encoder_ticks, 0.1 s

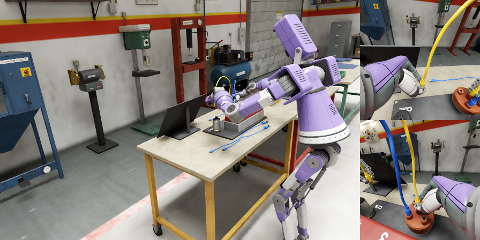R joints 85 32 -80 57 117 -29 -1, 656 -84 138, -4 65 -76, 98 17 10, 0, tips 19 38 124, 15 62 126, 7 45 63, -10 38 58. L joints 67 33 -42 84 44 -56 62, 648 124 192, 17 -57 -80, -96 -28 0, 4, tips 14 -31 124, 16 -55 125, 7 -45 62, -10 -38 58. Torso joints 490. Base. Camera -664 1452 791, 75 -56 -35, -62 -78 -7
3014,2412,1133,2698,3377,1716,2038,0,19,38,124,15,62,126,7,45,63,-10,38,58,2807,2420,1575,3009,2545,1406,2756,4,14,-31,124,16,-55,125,7,-45,62,-10,-38,58,490,0,0,2048

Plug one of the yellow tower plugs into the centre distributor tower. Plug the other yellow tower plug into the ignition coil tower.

3000,2399,1138,2676,3378,1712,2019,0,18,56,117,18,43,119,6,45,63,-10,38,58,2811,2418,1575,3004,2547,1406,2753,0,18,-52,116,20,-35,116,7,-45,62,-10,-38,58,490,0,0,2048
